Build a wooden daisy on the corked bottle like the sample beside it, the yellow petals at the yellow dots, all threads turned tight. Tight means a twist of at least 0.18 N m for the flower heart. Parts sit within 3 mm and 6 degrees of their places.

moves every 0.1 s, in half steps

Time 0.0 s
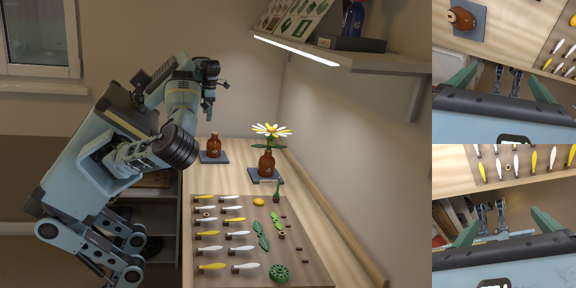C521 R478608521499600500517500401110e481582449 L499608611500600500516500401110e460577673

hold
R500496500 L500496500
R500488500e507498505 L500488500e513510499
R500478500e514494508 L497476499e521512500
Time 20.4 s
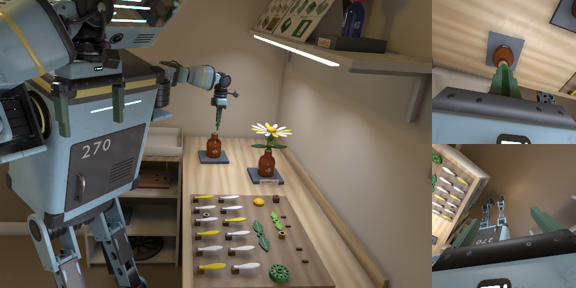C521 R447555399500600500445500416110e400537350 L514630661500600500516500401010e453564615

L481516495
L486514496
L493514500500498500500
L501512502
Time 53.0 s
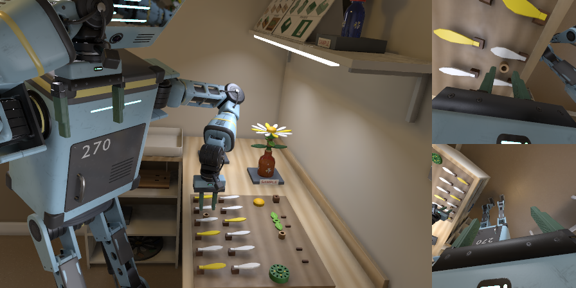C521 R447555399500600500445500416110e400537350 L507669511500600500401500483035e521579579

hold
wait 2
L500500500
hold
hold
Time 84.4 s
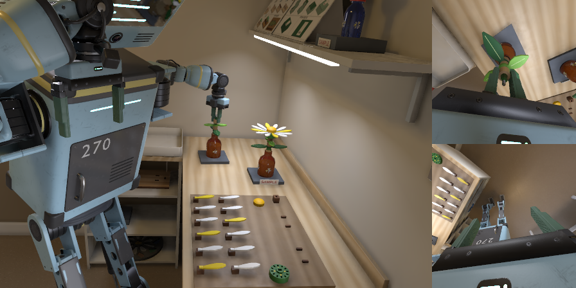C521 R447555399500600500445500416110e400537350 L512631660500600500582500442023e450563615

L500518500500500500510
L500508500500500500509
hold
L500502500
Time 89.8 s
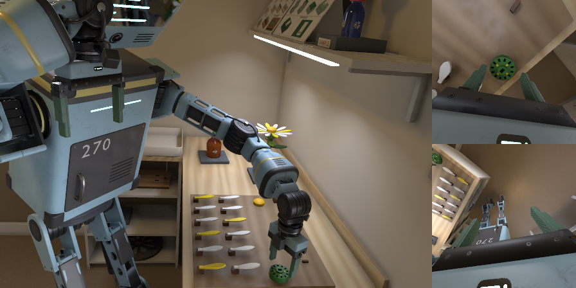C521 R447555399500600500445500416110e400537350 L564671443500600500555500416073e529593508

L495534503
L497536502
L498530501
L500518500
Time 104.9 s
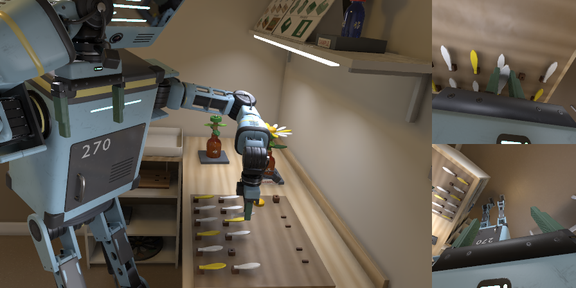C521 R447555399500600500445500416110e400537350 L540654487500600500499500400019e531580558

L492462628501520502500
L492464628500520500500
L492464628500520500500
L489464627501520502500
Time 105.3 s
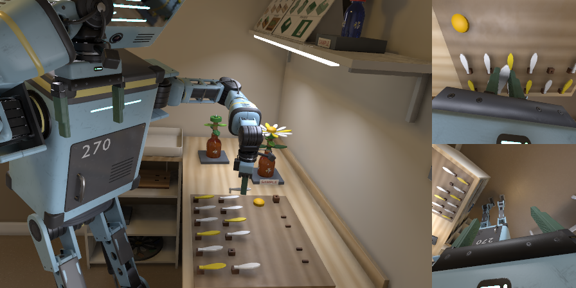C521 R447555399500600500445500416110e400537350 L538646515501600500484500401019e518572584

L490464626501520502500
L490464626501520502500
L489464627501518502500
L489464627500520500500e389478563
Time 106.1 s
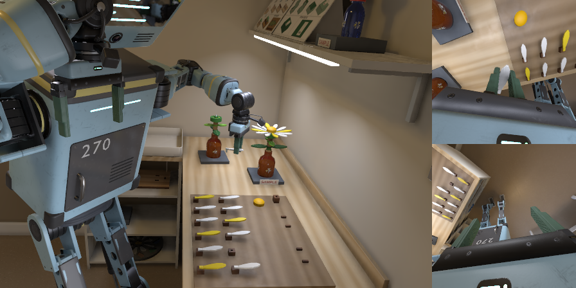C521 R447555399500600500445500416110e400537350 L534631570501600499456500410019e474561612

L486466626501520502500e419488513
L486464626500520500500e426490509
L484466627500522500500e438492504
L484466627500522500500e452494501
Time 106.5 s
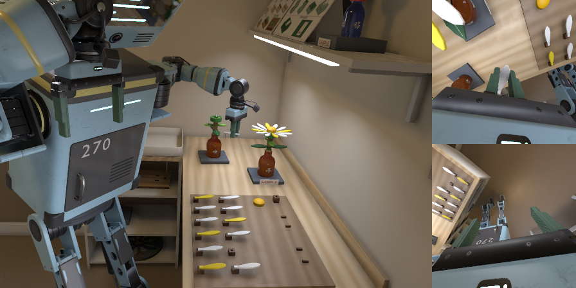C521 R447555399500600500445500416110e400537350 L532623598501600499443499418019e458559615

L482468627500520500500e461494500
L482468627500520500500e471496498
L478466629500520500500e481496499
L478468624502520499500e490496499
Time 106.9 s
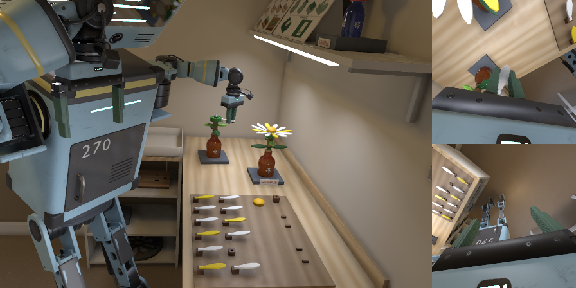C521 R447555399500600500445500416110e400538350 L528617622500600498433499426019e451558615

L477470618502520499500e500496500
L477480604503518501500
L484500576503514501500
L491522547
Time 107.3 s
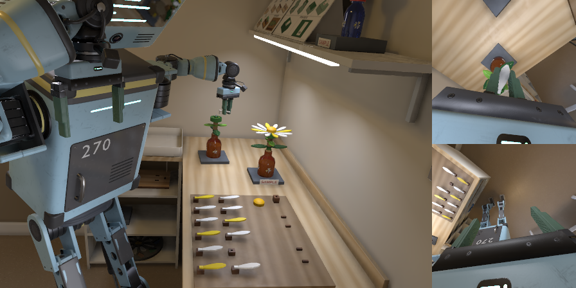C521 R447555399500600500445500416110e400537350 L523614645501600499424500435019e452558615

L497526523500504500500
L500516507500502500500
L502508499
hold
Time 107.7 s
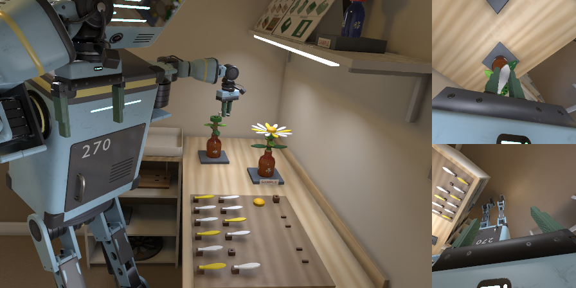C521 R447555399500600500445500416110e400537350 L523617647501600499423500436019e452559615

hold
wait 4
L497506499499502498500
L497514499501502497500
L500518500
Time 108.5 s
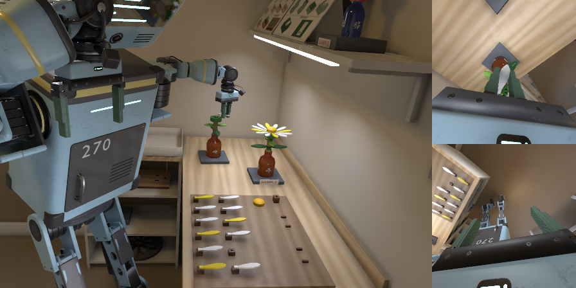C521 R447555399500600500445500416110e400537350 L523619646502600500423501436019e452560615

L502516499
L502518499
L500520500
L500518500
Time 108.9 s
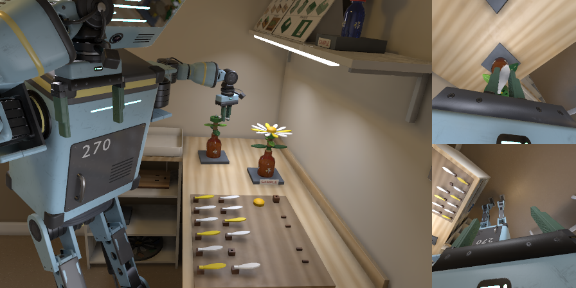C521 R447555399500600500445500416110e400537350 L523623646502600500423501436019e452561615

L500512500
hold
hold
hold
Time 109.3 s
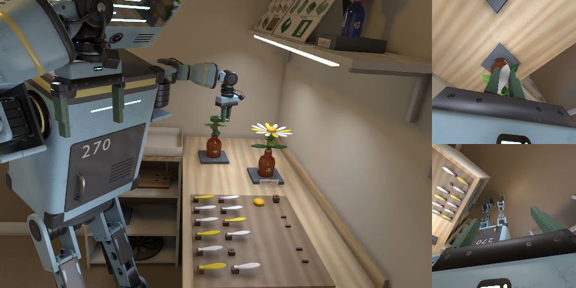C521 R447555399500600500445500416110e400537350 L523624646502600500423501436019e452562615

L500502500499500498510
L500502500499500498507
hold
hold
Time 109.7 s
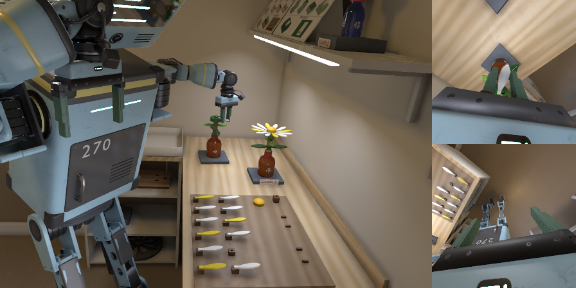C521 R447555399500600500445500416110e400537350 L523624646503600499423502437026e452562615

L500488500
L500470500
L502458483500498500500
L504456456500494500500
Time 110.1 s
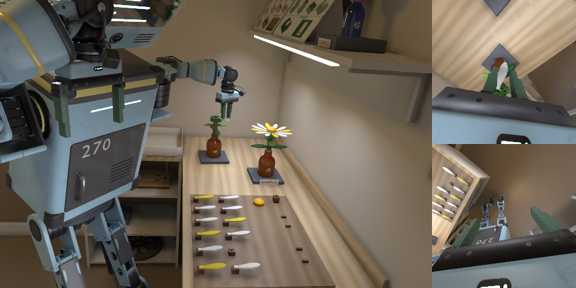C521 R447555399500600500445500416110e400537350 L523618644503600499423502436026e451560615

L508474423501490502500
L513502395501486502500e486498499
L514520381500482500500e488506500
L515526375498482501500e498504501
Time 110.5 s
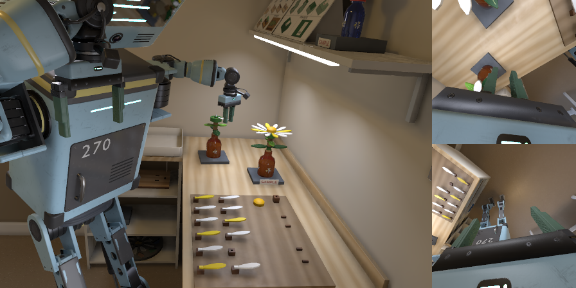C521 R447555399500600500445500416110e400537350 L525617624502600500430502429026e447558614

L514528374498482501508e513502502
L515530371498482501500e524502502
L513530372500482500500e535504500
L515528375500482500500e547506500
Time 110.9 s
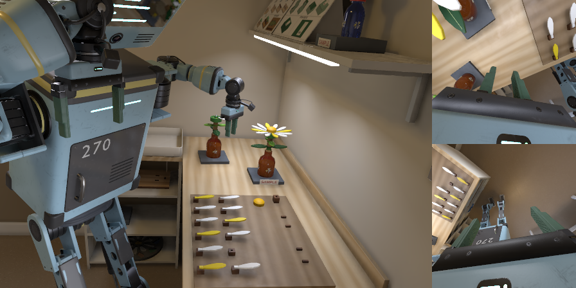C521 R447555399500600500445500416110e400537350 L528624594502600500441501419034e452559615

L515528375498482501500e560508500
L514528374498482501500e571508498
L514530374500482500500e584510493
L515528375500482500500e596514486
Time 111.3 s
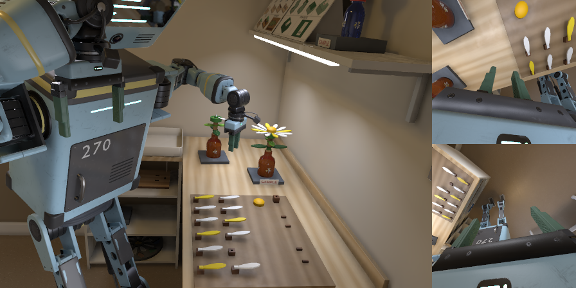C521 R447555399500600500445500416110e400537350 L531631566501600500452501412034e468560614

L517530374500482500500e605516478
L515530375499482498500e610518466
L515532375500482500500
L515528375500482500500
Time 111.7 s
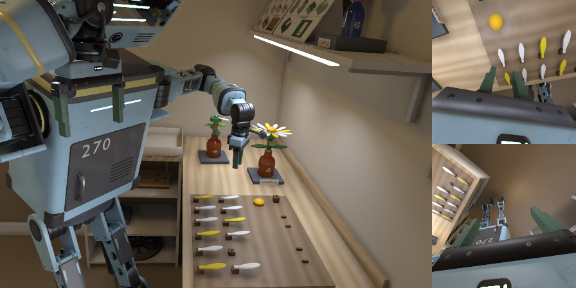C521 R447555399500600500445500416110e400537350 L534637539501600501464501407034e492564606

L515530375498482501500
L515532375497482499500
L515532375499480498500
L513532376500482500500
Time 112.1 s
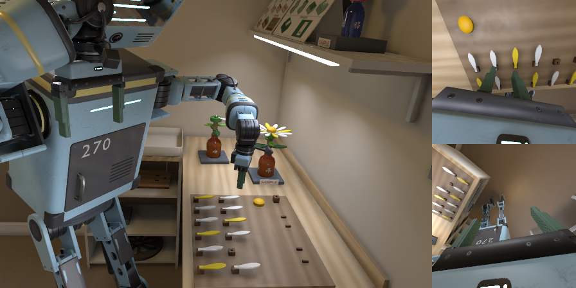C521 R447555399500600500445500416110e400537350 L536644512501600500477500403034e515570588

L517532374500482500500
L517534374500482500500e571526384
L515534375499482498500e560524381
L515534375499482498500e546528380
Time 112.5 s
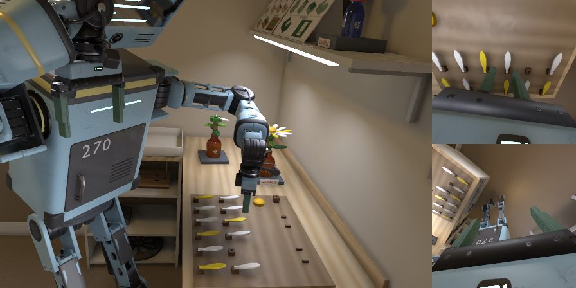C521 R447555399500600500445500416110e400537350 L539651485500600501490501400034e530576563

L514534374499482498500e533532379
L514534374499484498500e522530376
L514538378500484500500e512532377
L515536382500484500500e500530382
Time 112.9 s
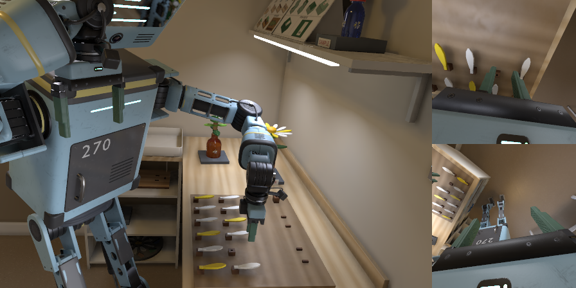C521 R447555399500600500445500416110e400537350 L541658461500600501502501400034e535583536

L512536402497486499500e492528400
L508542430497490499500
L505538465
L504524486
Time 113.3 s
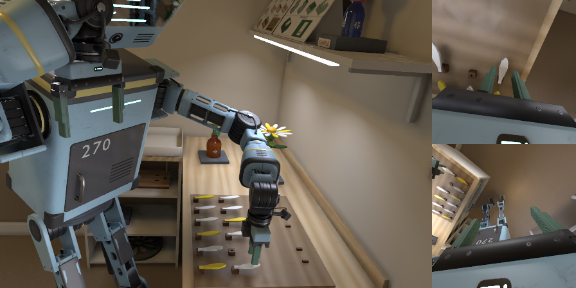C521 R447555399500600500445500416110e400537350 L542666445500600500509500400034e533589519

L502512499
hold
hold
L501500502
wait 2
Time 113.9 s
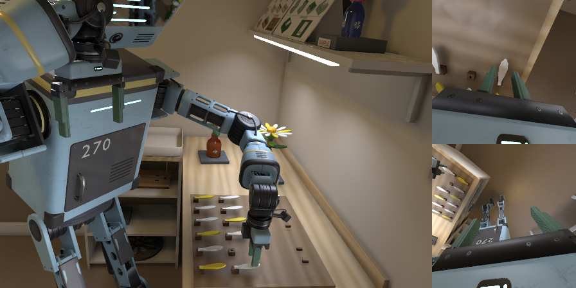C521 R447555399500600500445500416110e400537350 L543667445500600500509500400034e532590519

hold
L498510501
L497522502
L497534502
L498536501
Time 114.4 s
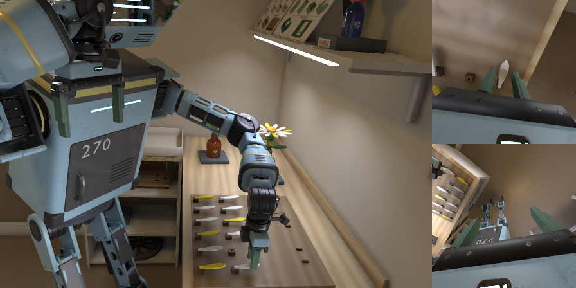C521 R447555399500600500445500416110e400537350 L542672446500600500509500400034e532592519

L500528500
L500516500
L500506500
hold
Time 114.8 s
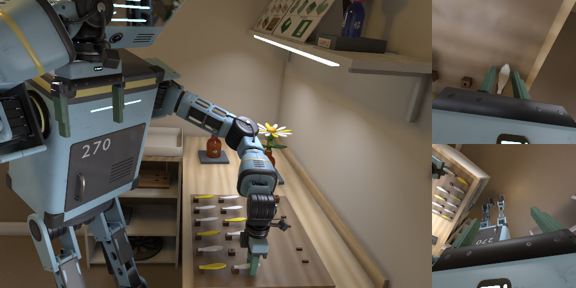C521 R447555399500600500445500416110e400537350 L542676446500600500509500400034e531594518

L500500500500498500475
hold
hold
hold
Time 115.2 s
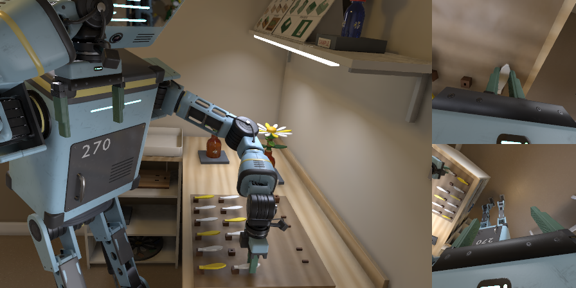C521 R447555399500600500445500416110e400537350 L542676446500600500510500401020e531594518

hold
hold
L500482500
L500462500
L500438504e514464515
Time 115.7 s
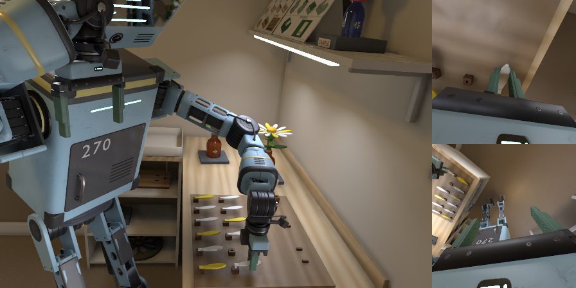C521 R447555399500600500445500416110e400537350 L542673446500600500510500400019e532592519

L499424519500502500500e517454529
L496424553500504500500
L491436591501506502500
L491446614501508502500
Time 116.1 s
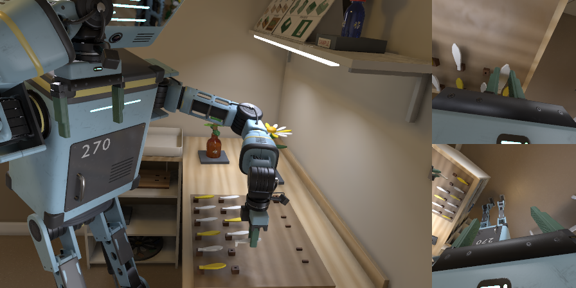C521 R447555399500600500445500416110e400537350 L541657456500600500507499400019e535583532

L488450623501508502500
L488454625501508502500
L489456624501508502500e471464621
L489458627501508502500e460462621
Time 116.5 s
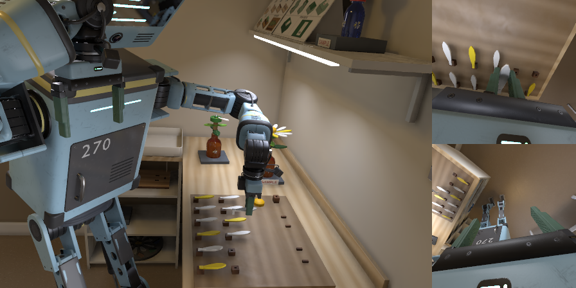C521 R447555399500600500445500416110e400537350 L540646483500600500501500400019e532576559

L489458627500508500500
L488458625500508500500
L488458625501508502500
L489460624501508502500
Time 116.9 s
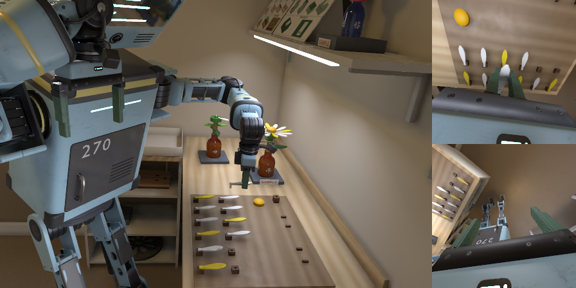C521 R447555399500600500445500416110e400537350 L538639506501600499496499400019e518570584

L489460624501508502500
L490462626502508499500
L489462627502508499500
L490462626501508502500e389488563
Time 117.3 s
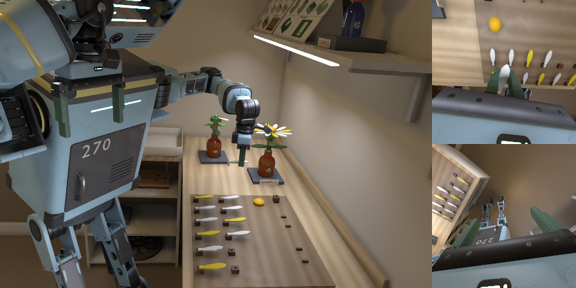C521 R447555399500600500445500416110e400537350 L536630534501600500490500401019e496564603

L489464624501508502500
L489468627501508502500
L490468626500508500500
L492468628500508500500e408498521
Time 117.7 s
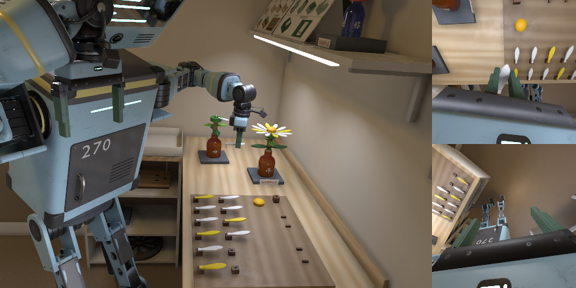C521 R447555399500600500445500416110e400538350 L534622565501600499483500401019e473562613

L489470627500508500500e418502514
L490472629500508500500e432500507
L490474626503508501500e446496504
L490474626502508499500e457496502
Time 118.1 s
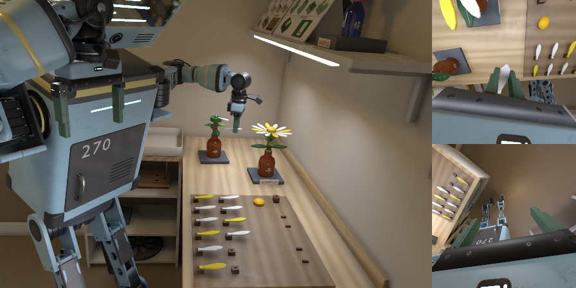C521 R447555399500600500445500416110e400537350 L533615592501600499478499403019e458562615

L490478629500508500500e468496500
L489482632500508500500e481496499
L491486631503510501500e493496500
L492488632502510499500e504496500
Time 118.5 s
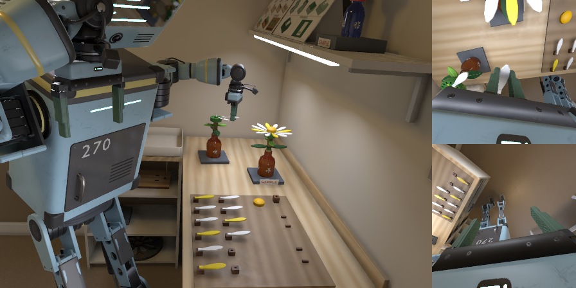C521 R447555399500600500445500416110e400537350 L530611620501600499472499404019e453562615

L493490630502508499500e516496500
L490496626502508499500e528498500
L492504616503508501500e537500499
L496524584503506501500
